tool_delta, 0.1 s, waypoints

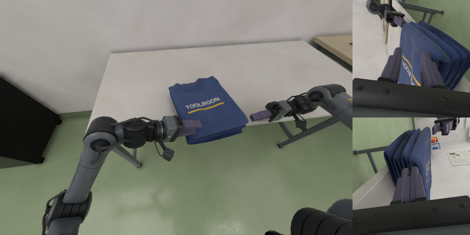R 353 446 288, -96 21 -18, -21 -98 -4, 4. L 67 382 202, 90 34 27, -33 94 -10, 36. Base. Head -23 57. Camera 1317, 0 84 54, 100 0 0

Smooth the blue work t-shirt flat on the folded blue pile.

R499500500500500500503 L500509507500498500500 B500500500 E498499
